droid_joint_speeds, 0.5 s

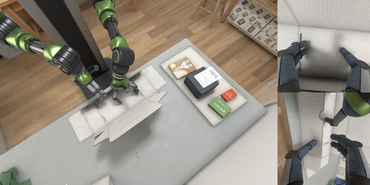R joints -28 -10 106 -1 -93 17, 456 -54 856, 67 13 -73, 72 14 68, 35, tips 0 -26 145, 12 26 146, -12 26 147. L joints -15 1 85 36 -63 87, 526 57 802, 35 4 -94, -1 -100 -4, 85, tips 0 52 146, 12 -51 147, -12 -50 147. Torso joints 704. Base. Camera 799 -14 1497, -34 17 -92, 58 81 -6

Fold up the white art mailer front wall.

[0.03, 0.06, -0.08, 0.03, -0.02, -0.03, 0.76, 0.000, -0.003, 0.003, 0.000, 0.000, 0.000, 0.000, 0.000, 0.000, 0.00, 0.00, 0.00, 0.00, 0.00, 0.00, 0.30, 0.000, 0.000, 0.000, 0.000, 0.000, 0.000, 0.000, 0.000, 0.000, 0.000, 0.000, 0.000, 0.000]
